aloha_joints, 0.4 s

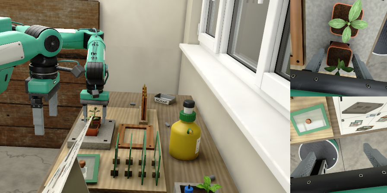R joints 113 76 -99 124 -78 98 -132, 440 -375 242, 0 0 -100, 0 -100 0, 110. L joints 90 24 -100 107 87 -80 -7, 508 32 72, 0 0 -100, -100 1 0, 64. Torso joints 574. Base. Camera 668 -1088 567, 4 95 -32, 100 -2 6
[1.565, 0.413, -1.754, 1.864, 1.511, -1.398, -0.128, 0.58, 1.980, 1.325, -1.733, 2.160, -1.359, 1.709, -2.300, 1.00, 0.574, 0.000, 0.000, 0.000]

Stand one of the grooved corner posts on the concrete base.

[1.680, 0.466, -1.688, 1.861, 1.638, -1.479, -0.198, 0.36, 1.982, 1.322, -1.731, 2.158, -1.356, 1.712, -2.299, 1.00, 0.572, 0.000, 0.000, 0.000]
